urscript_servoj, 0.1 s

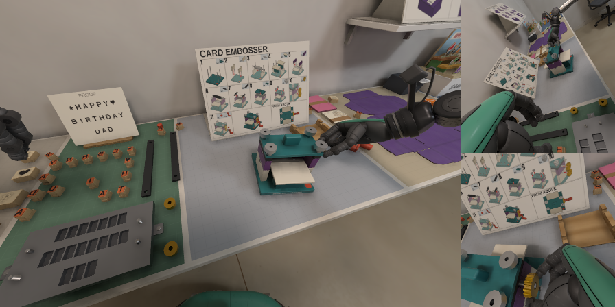R joints 78 85 -65 108 -60 57 -144, 495 -248 94, -28 75 -60, 92 5 -38, 17, tips 14 24 124, 15 66 125, 7 45 63, -10 43 56, -22 42 51. L joints 147 110 -90 130 127 -87 -21, 329 303 243, 8 -12 -99, -58 80 -15, 33, tips 16 -23 124, 23 -71 126, 6 -70 125, -10 -40 66, -21 -39 60. Torso joints 149. Base. Head 0 32. Camera 198 0 387, 69 0 -72, 0 -100 0
servoj([1.3681, 1.4757, -1.1344, 1.8852, -1.0480, 0.9862, -2.5160]) # right
rq_move(211) # right
set_thumb([0.014, 0.024, 0.124]) # right
set_index([0.015, 0.066, 0.125]) # right
set_middle([0.007, 0.045, 0.063]) # right
set_ring([-0.010, 0.043, 0.056]) # right
set_little([-0.022, 0.042, 0.051]) # right
servoj([2.5655, 1.9179, -1.5789, 2.2727, 2.2164, -1.5222, -0.3659]) # left
rq_move(168) # left
set_thumb([0.016, -0.023, 0.124]) # left
set_index([0.023, -0.071, 0.126]) # left
set_middle([0.006, -0.070, 0.125]) # left
set_ring([-0.010, -0.040, 0.066]) # left
set_little([-0.021, -0.039, 0.060]) # left
set_torso([0.149])
set_base([0.000, 0.000, 0.0000])
set_head([-0.0014, 0.5528])

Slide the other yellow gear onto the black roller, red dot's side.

servoj([1.3669, 1.4723, -1.1343, 1.9007, -1.0602, 0.9759, -2.4975]) # right
rq_move(250) # right
set_thumb([0.015, 0.039, 0.120]) # right
set_index([0.017, 0.050, 0.120]) # right
set_middle([0.007, 0.044, 0.063]) # right
set_little([-0.021, 0.041, 0.051]) # right
set_thumb([0.015, -0.023, 0.125]) # left
set_index([0.024, -0.071, 0.126]) # left
set_middle([0.006, -0.070, 0.126]) # left
set_head([0.0007, 0.5529])
